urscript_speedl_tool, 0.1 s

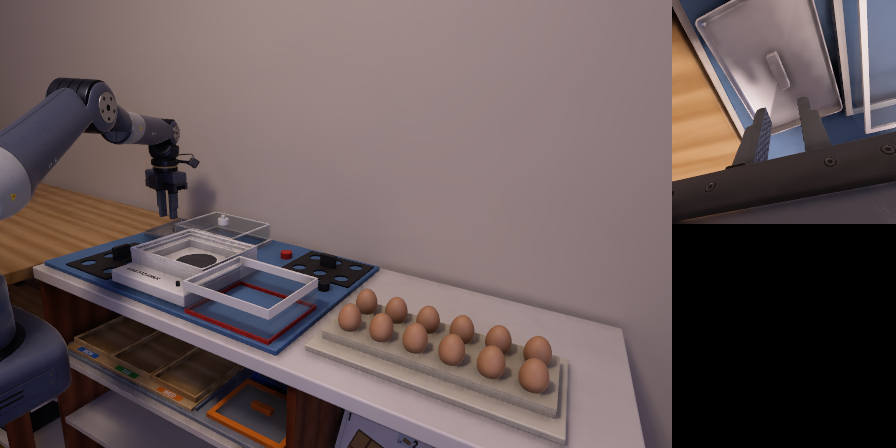R -450 354 1164, 1 100 -1, 88 -1 -47, 30. Base. Camera 426, 2 29 96, 100 -6 0

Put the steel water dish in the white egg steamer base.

speedl(in_tool([0.082, 0.014, -0.046, 0.01, 0.62, -0.34]), a=5)
rq_move(185)
set_base([0.000, 0.000, 0.00])
